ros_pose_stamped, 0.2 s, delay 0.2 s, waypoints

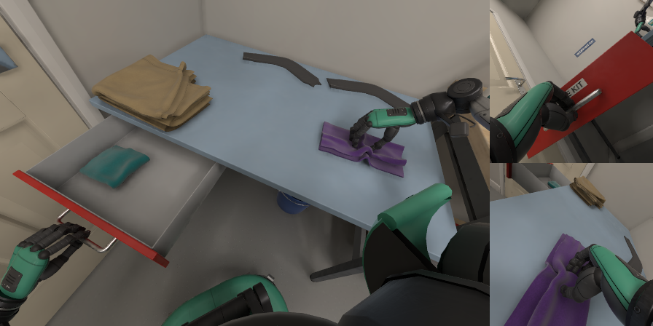R 352 -552 820, 0 5 -100, 71 70 4, 33, tips 15 18 125, 21 65 126, 4 66 125, -12 62 122, -27 72 110. L 430 231 700, 58 -66 -47, -28 38 -88, 0, tips 15 -42 123, 20 -53 124, 4 -53 124, -13 -56 121, -28 -56 109. Base. Head -25 42. Camera 166 -35 1207, 51 -31 -80, -41 -91 9
right_pose: {position: {x: 0.3519, y: -0.5516, z: 0.8200}, orientation: {x: -0.386, y: -0.922, z: -0.023, w: 0.007}}
right_gripper: {position: 0.0325}
right_thumb: {thumb_x: 0.0148, thumb_y: 0.0179, thumb_z: 0.1246}
right_index: {index_x: 0.0210, index_y: 0.0647, index_z: 0.1258}
right_middle: {middle_x: 0.0045, middle_y: 0.0660, middle_z: 0.1248}
right_ring: {ring_x: -0.0123, ring_y: 0.0618, ring_z: 0.1218}
right_little: {little_x: -0.0273, little_y: 0.0725, little_z: 0.1095}
left_pose: {position: {x: 0.4305, y: 0.2309, z: 0.7000}, orientation: {x: -0.287, y: 0.808, z: -0.479, w: 0.190}}
left_gripper: {position: 0.0000}
left_thumb: {thumb_x: 0.0153, thumb_y: -0.0416, thumb_z: 0.1226}
left_index: {index_x: 0.0203, index_y: -0.0530, index_z: 0.1239}
left_middle: {middle_x: 0.0036, middle_y: -0.0531, middle_z: 0.1238}
left_ring: {ring_x: -0.0131, ring_y: -0.0561, ring_z: 0.1209}
left_little: {little_x: -0.0282, little_y: -0.0556, little_z: 0.1090}
base: {forward: 0.0000, left: 0.0000, turn_left: 0.000}
head: {pan: -0.436, tilt: 0.733}

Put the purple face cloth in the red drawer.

right_pose: {position: {x: 0.3516, y: -0.5519, z: 0.8159}, orientation: {x: -0.391, y: -0.920, z: -0.025, w: 0.006}}
right_gripper: {position: 0.0156}
right_thumb: {thumb_x: 0.0147, thumb_y: 0.0274, thumb_z: 0.1247}
right_index: {index_x: 0.0210, index_y: 0.0541, index_z: 0.1260}
right_middle: {middle_x: 0.0035, middle_y: 0.0584, middle_z: 0.1255}
right_ring: {ring_x: -0.0123, ring_y: 0.0533, ring_z: 0.1220}
right_little: {little_x: -0.0273, little_y: 0.0657, little_z: 0.1095}
left_pose: {position: {x: 0.4303, y: 0.2314, z: 0.7010}, orientation: {x: -0.292, y: 0.806, z: -0.483, w: 0.179}}
left_thumb: {thumb_x: 0.0218, thumb_y: -0.0746, thumb_z: 0.1045}
left_index: {index_x: 0.0195, index_y: -0.0355, index_z: 0.1154}
left_middle: {middle_x: 0.0040, middle_y: -0.0506, middle_z: 0.1226}
left_ring: {ring_x: -0.0126, ring_y: -0.0531, ring_z: 0.1197}
left_little: {little_x: -0.0252, little_y: -0.0496, little_z: 0.1070}
base: {forward: -0.0001, left: -0.0001, turn_left: 0.001}
